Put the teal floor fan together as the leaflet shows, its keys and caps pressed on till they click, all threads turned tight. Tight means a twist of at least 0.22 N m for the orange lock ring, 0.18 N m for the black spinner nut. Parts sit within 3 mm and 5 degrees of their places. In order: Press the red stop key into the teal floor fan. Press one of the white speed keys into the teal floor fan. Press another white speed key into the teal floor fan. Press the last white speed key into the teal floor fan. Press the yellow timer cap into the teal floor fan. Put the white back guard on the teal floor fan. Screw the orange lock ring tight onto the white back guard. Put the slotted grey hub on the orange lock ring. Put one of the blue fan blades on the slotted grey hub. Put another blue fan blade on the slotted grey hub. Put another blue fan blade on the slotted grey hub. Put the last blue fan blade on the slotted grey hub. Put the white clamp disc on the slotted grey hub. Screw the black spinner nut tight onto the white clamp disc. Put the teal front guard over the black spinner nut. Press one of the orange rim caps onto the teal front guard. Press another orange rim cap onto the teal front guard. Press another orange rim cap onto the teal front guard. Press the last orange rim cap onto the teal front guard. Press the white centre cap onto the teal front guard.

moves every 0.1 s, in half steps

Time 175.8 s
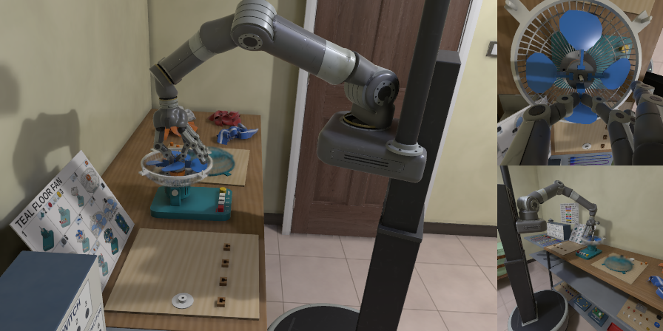C525 R447650580509600497600491502000t500488675i530598676m500510678r470598676e506533525

R499508498
R499506498
hold
hold
R502504499500498500500
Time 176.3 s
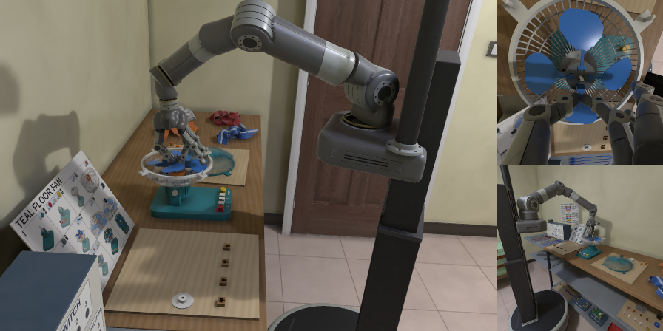C525 R447651580509600498600491502000t500488675i530598676m500510678r470598676e506534525

R502508499500494500500
R502508499
R502508499500496500500
R502512499
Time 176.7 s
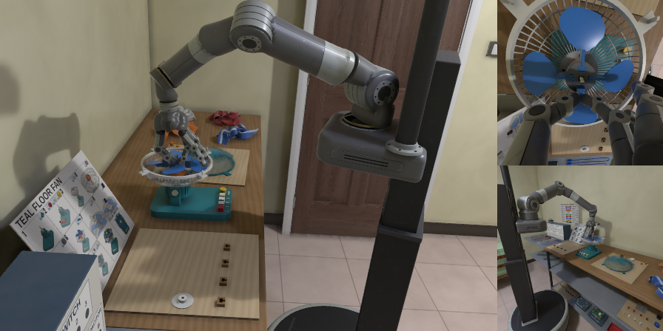C525 R447653580510600498599490505000t500488675i530598676m500510678r470598676e505535525

R499514498
R499512498
R499508498
R502504499e497508497
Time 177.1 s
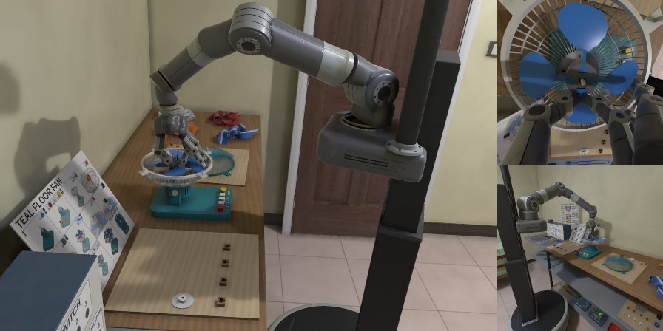C525 R447655580510600498599490505000t500488675i530598676m500510678r470598676e505536525

hold
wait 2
Rt500511495m500481491
R499498498t500501500m500499500
Rt500499500m500501500
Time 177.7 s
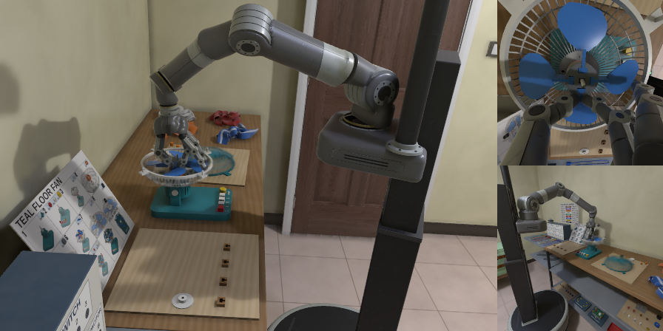C525 R447655580510600498599490505000t500488675i530598676m500511678r470598676e505537525

Rt500497500m500502500
R502498499t500496499m500503499
R502494499t500492500i500508496m500508500r500508496
R500482500t500490500i500515491m500512500r500515491
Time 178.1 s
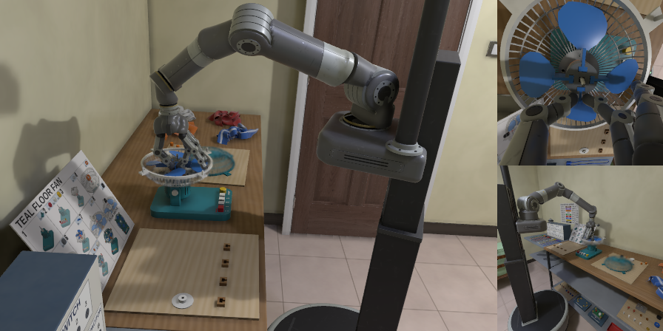C525 R447655579510600498599491506009t500483675i530600675m500515678r470600675e505536524

R499464498i500514491m500508500r500518488
R502446486i500511492r500512491
R507440472i500512491r500510492
R509454467499500498500i500511491r500509493
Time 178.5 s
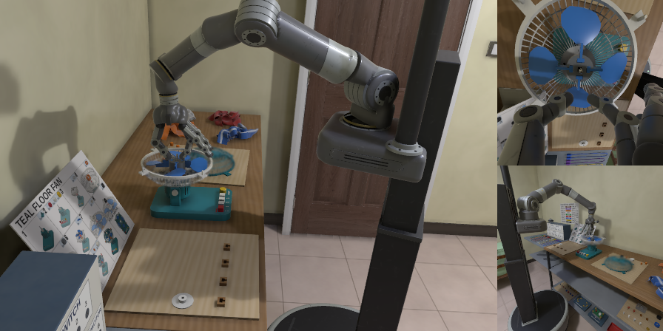C525 R448644576509600498599491506024t500476675i530616664m500523678r470617663e509529522

R507472472r500507494
R502488486i500503497
R500496496i500505496
Rr500501499
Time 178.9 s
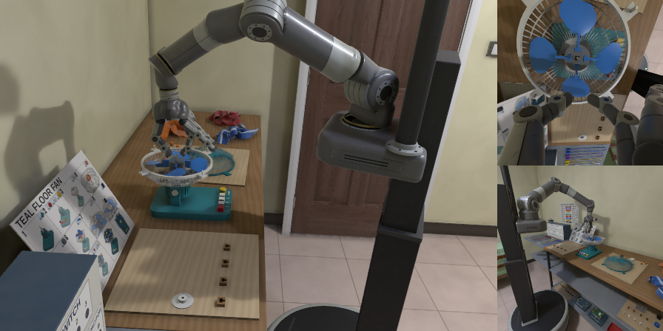C525 R449640572510599498599490505024t500475675i530622660m500523678r470624657e511527519

Ri500503497
hold
Rt500490504m500509503
Rt500470507m500531506
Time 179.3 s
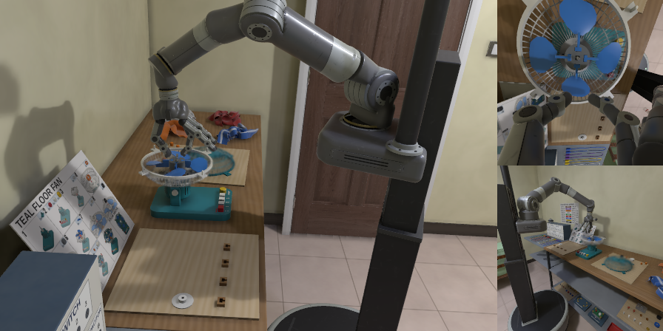C525 R449640572510599498599490505034t500471678i530624657m500528680r470624657e511527519

Rt500446504m500553503
Rt500443497m500554497
Rt500461495m500538494
Rt500480495
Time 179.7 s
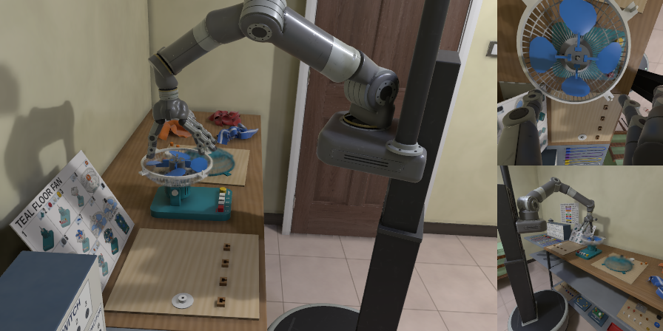C525 R449640572510599498599490505149t500414679i530624657m500587679r470624657e511527519

Rt500489496
hold
Rt500501498m500497499
R502504490500496500500t500511499m500489500
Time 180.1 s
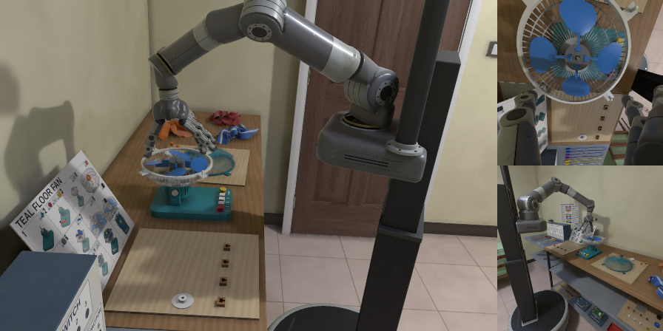C525 R449640572510599498599490506152t500411677i530624657m500587678r470624657e511527519

R504508480500492500500m500489500
R505510469500486500500t500510499m500489500
R508514461501482502500t500508499m500489499
R510518451501478502500t500507500m500489500
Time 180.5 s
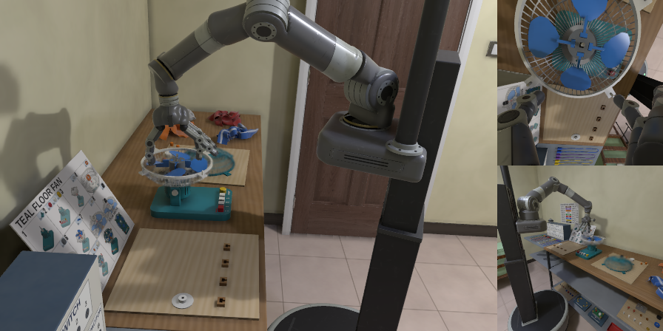C525 R450643565509600499598491518124t500424676i530624657m500571678r470624657e513526516

R512520441500474500500t500506500m500489500
R512522439500472500500t500507500m500488500
R512522441500472500500t500507500m500489500
R512522441500472500500t500508500m500489500
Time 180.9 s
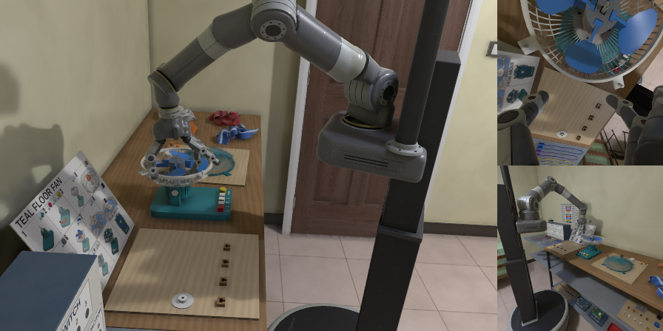C525 R453648551509600501592491539103t500431676i530624657m500558678r470624657e517525509

R512520441501474502500t500508500m500488500
R512522439501474502500t500509500m500488497
R512520439500474500500t500509500m500488491
R512522441500474500500t500510499m500487484
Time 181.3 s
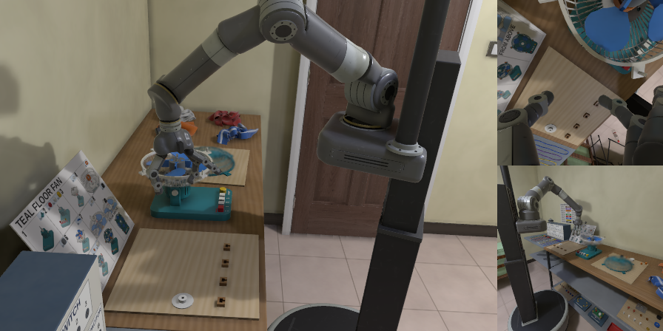C525 R455653538508600503582491557078t500440676i530624657m500541672r470624657e521524503

R511522442500472500500t500510500m500490486
R512520439500472500500t500509500m500497493
R512520439501474502500t500511493m500498497
R512522441501474502500t500512488
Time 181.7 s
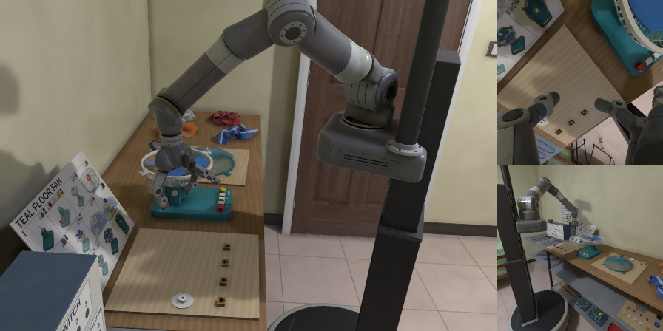C525 R458658524507600506568491573057t500453673i530624657m500534661r470624657e524525497

R512522441498472501500t500512485
R512522441498472501500t500510492m500497499
R512520441500474500500t500507501i500495504m500489496r500495504
R512522441500474500500t500498501i500501500m500501500r500501500
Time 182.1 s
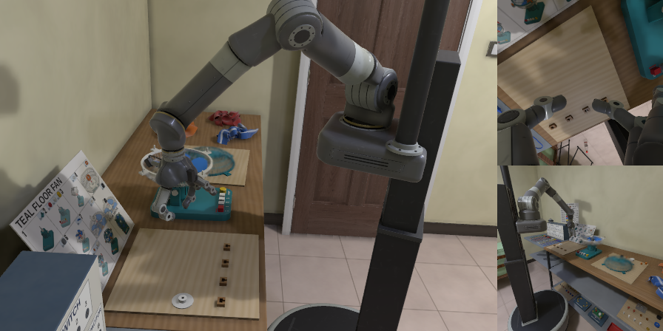C525 R461663511506600507551491586039t500465664i530622659m500528658r470622659e527526493

R512522439499472503500t500499495
R512522441499472503500
R512520441500474500500t500500496
R512522441500474500500
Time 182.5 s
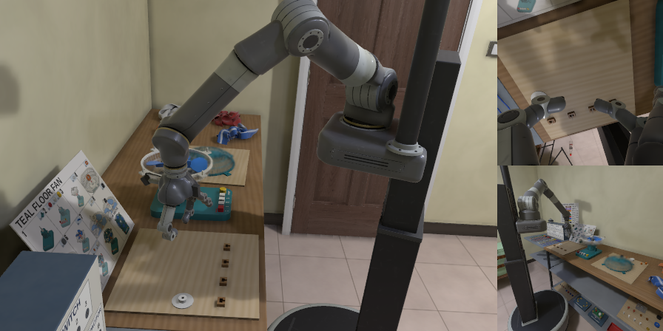C525 R463668498503600507532492594046t500464658i530625657m500533660r470625657e530528488

R512522441498474501500
R512520441498474501500
R511520442500472500500
R512522441500472500500
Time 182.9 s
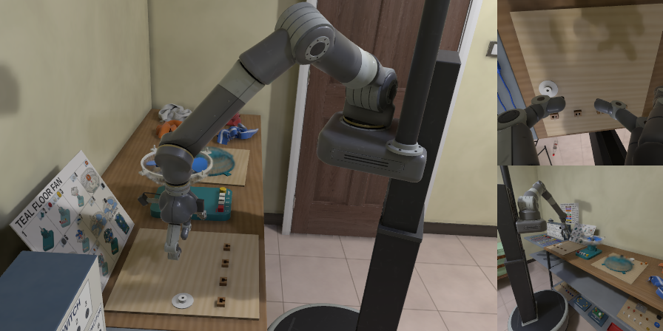C525 R466673485502600508511492599046t500464658i530625657m500534660r470625657e532532483

R512522441499474503500
R511524444499474503500
R512526444498474501500
R511530447498476501500
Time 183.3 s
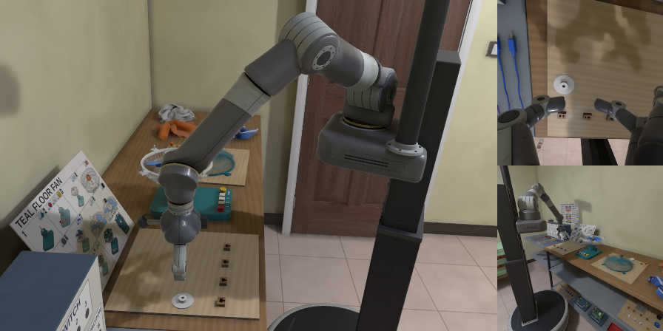C525 R468678472499600507491493599046t500464658i530625657m500534660r470625657e534536479

R510536449498476501500
R509538463498482501500
R507536477500490500500
R502528490500496500500
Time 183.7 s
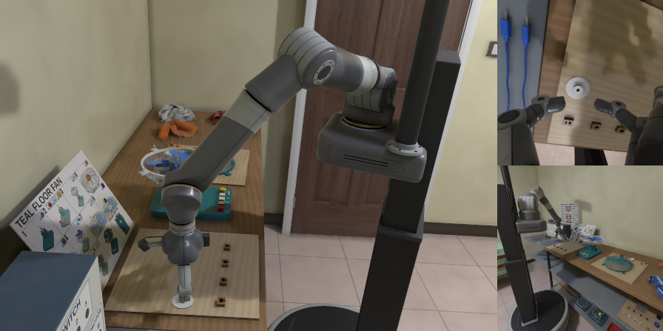C525 R470686465499600507479493598046t500464658i530625657m500534660r470625657e534543476

R499520498
R498510501498500501500
hold
hold
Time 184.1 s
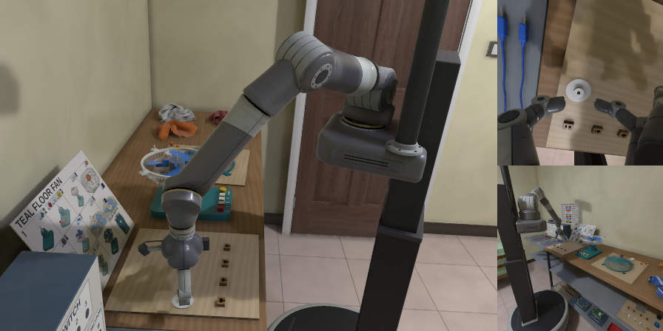C525 R470689465498600507479493597046t500464658i530625657m500534660r470625657e533545476

hold
R500520500t500504500m500495500
R500538500
R500540500m500495500
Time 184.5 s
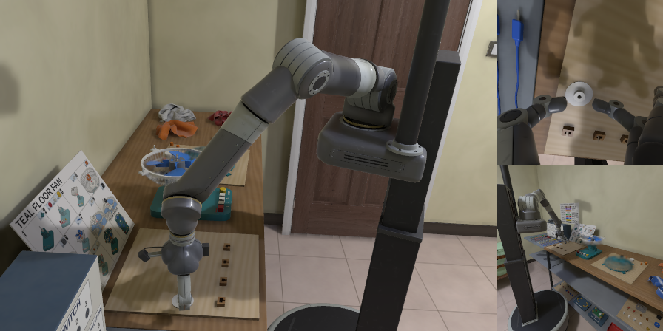C525 R470694464499600507479493597039t500467658i530625657m500530660r470625657e532548475

R500532500t500506500m500495500
R501522502m500495500
R501514502m500495500
R500506500t500503500m500495500
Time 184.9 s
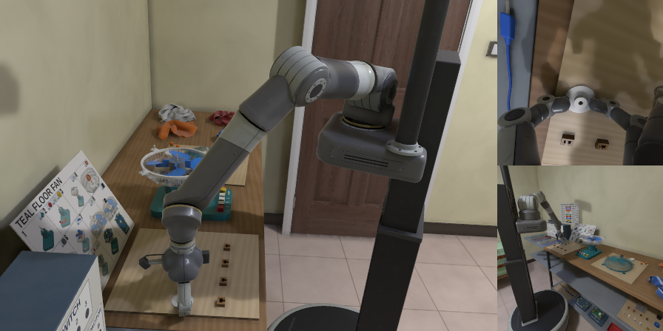C525 R470698464498600507479493597029t500472657i530625657m500524660r470625657e531552475

Rt500502501m500495500
Rt500503501m500495500
Rm500500499
Rt500504500m500500499
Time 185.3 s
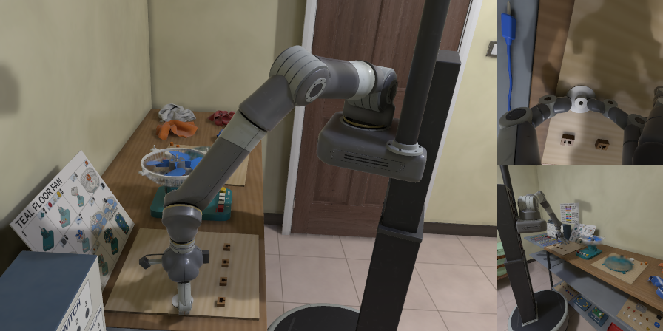C525 R470698464498600506479493598024t500474658i530625657m500522660r470625657e531552475

Rt500504500
Rt500504500
Rt500504500
hold
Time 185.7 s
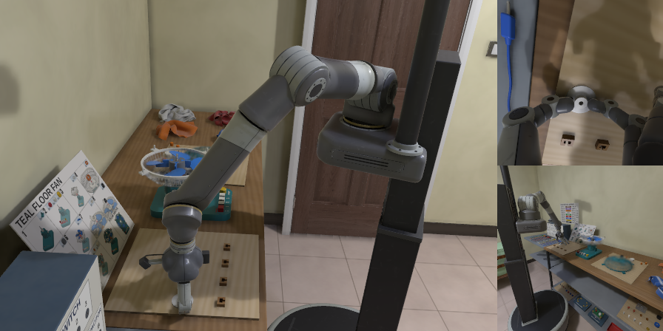C525 R470698464498600506479493598020t500479657i530625657m500522660r470625657e531552475

Rt500503500
hold
Rt500499500i500500501m500498499r500500501
Rt500501499i500495504m500493497r500495504
Rt500503498i500493506m500489495r500493506
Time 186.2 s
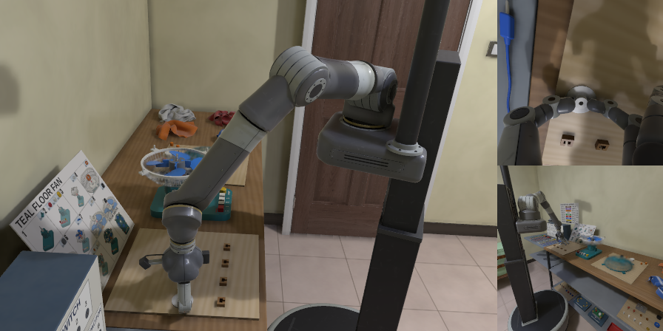C525 R470699464498600507479493598017t500480657i530621660m500520659r470621660e531552475

Rt500504498i500490508m500489495r500490508
R500500500t500505498i500493505m500491496r500493505
Rm500492497
R500498500t500504499m500494498
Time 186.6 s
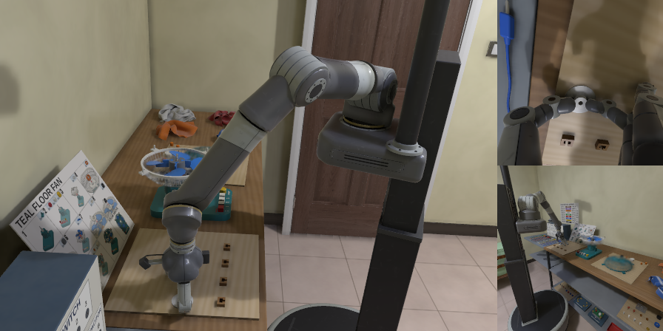C525 R470699464498600507479493598015t500480657i530607671m500519659r470607671e531552475

R500488500t500503499
R499474503i500505496r500505496e508482498
R497452512500498500500t500503499i500507495m500496499r500507495e511462504
R496436529500496500500
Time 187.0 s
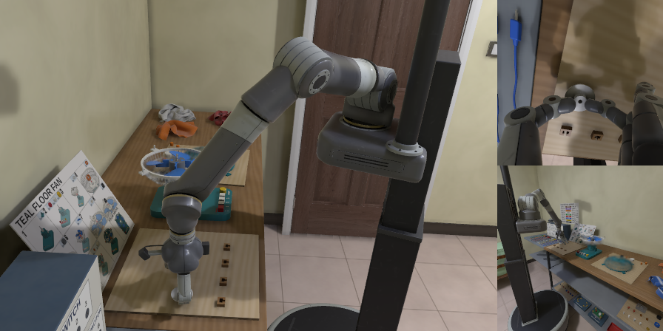C525 R469691466498600507478493597013t500481657i530607671m500517659r470607671e532548475

R491428557500492500500t500505498m500495498
R485428586500490500500m500493498
R481430601499486498500t500506497i500504497m500492497r500504497
R483436605501486497500i500503498m500491496r500503498
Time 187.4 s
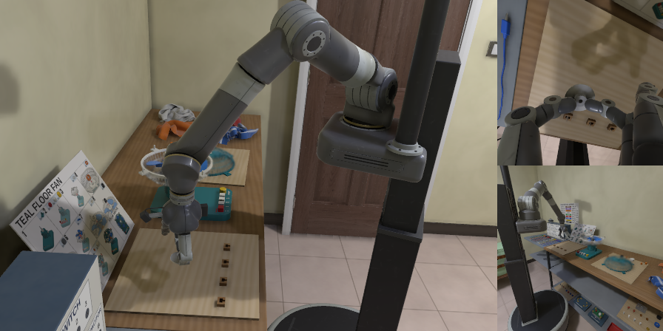C525 R466675485497600506469494595013t500482657i530608670m500518660r470608670e530531486

R483440605502486499500t500507497i500502499m500490495r500502499
R482440603502486499500i500501499m500489495r500501499
R481438606502486499500
R482438608500486500500t500507496i500499501r500499501
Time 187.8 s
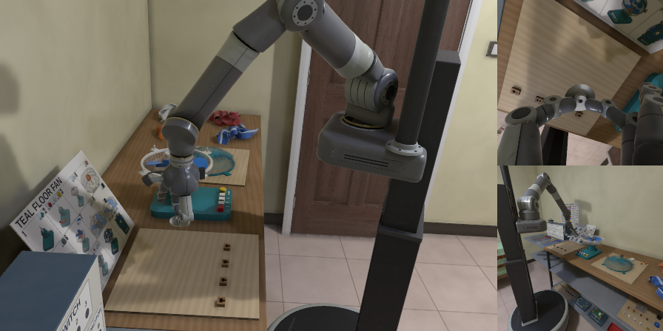C525 R462661509496600506459493591013t500482658i530609669m500518660r470609669e528517501

R481438606500486500500i500496503r500495503
R481438606502486499500
R483440605501486497500i500499500r500497501
R481440606501486497500r500497501
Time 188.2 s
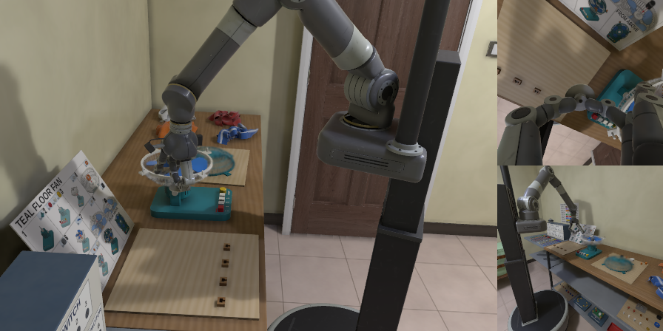C525 R458648533496600505449493586013t500482658i530604672m500518660r470604672e527507517

R480442609500486500500r500496502
R481448610500486500500r500494503
R481462615502486499500
R480480618502486499500
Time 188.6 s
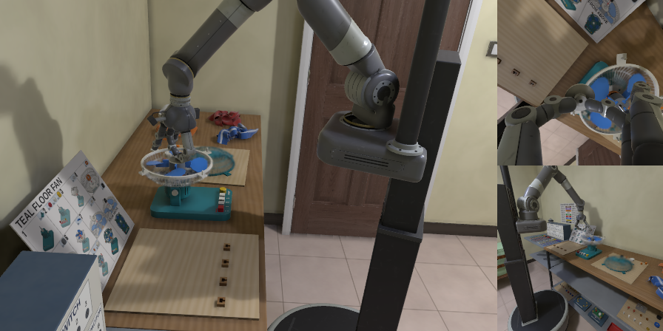C525 R453637558495600505439493579013t500482658i530601674m500518660r470598675e527502532

R478500618500484500500r500496501
R478516618500484500500
R482526603500488500500
R485528582501492502500
